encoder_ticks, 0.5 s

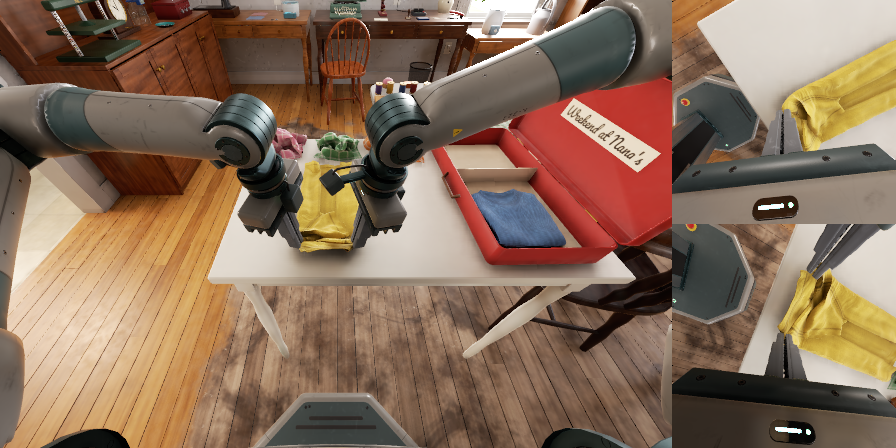R joints 116 25 -111 129 -84 63 -6, 459 -47 63, 11 12 -99, 95 27 13, 3. L joints 98 34 -89 132 90 -83 -10, 459 85 63, 11 -12 -99, 94 -30 14, 2. Torso joints 534. Base. Head 0 48. Camera 134 0 478, 67 0 -75, 0 -100 0
3368,2337,787,3518,1087,2764,1981,3,3158,2439,1030,3548,3078,1101,1933,2,534,0,0,2048,2048,2594

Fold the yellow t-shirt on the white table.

3375,2346,803,3471,1148,2782,1948,3,3173,2437,1044,3499,3126,1088,1920,1,535,0,0,2048,2047,2594
